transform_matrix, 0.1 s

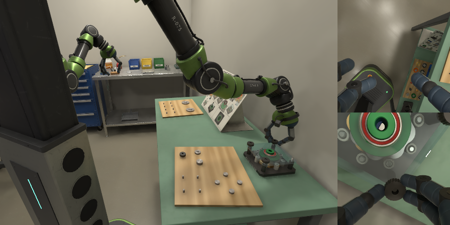R 445 -636 75, 4 11 -99, 33 94 12, 19, tips 0 -19 145, 12 17 147, -12 18 146. L 512 279 307, 18 3 -98, 66 -75 10, 57, tips 0 31 145, 12 -57 147, -12 -29 147. Base. Camera -345 -508 515, 82 40 -41, 42 -91 -3
right matrix: -0.944 0.326 0.042 0.445 0.329 0.938 0.109 -0.636 -0.004 0.117 -0.993 0.075; gripper: 0.019; thumb: 0.000 -0.019 0.145; index: 0.012 0.017 0.147; middle: -0.012 0.018 0.146
left matrix: 0.733 0.657 0.177 0.512 0.663 -0.748 0.029 0.279 0.151 0.096 -0.984 0.307; gripper: 0.057; thumb: 0.000 0.031 0.145; index: 0.012 -0.057 0.147; middle: -0.012 -0.029 0.147
base: 0.000 0.000 0.000

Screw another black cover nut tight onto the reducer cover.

right matrix: -0.606 0.791 0.086 0.445 0.796 0.602 0.067 -0.636 0.001 0.109 -0.994 0.075; gripper: 0.004; thumb: 0.000 -0.009 0.142; index: 0.012 0.009 0.144; middle: -0.012 0.010 0.143
left matrix: 0.733 0.657 0.177 0.512 0.663 -0.748 0.028 0.279 0.150 0.097 -0.984 0.307; middle: -0.012 -0.030 0.147
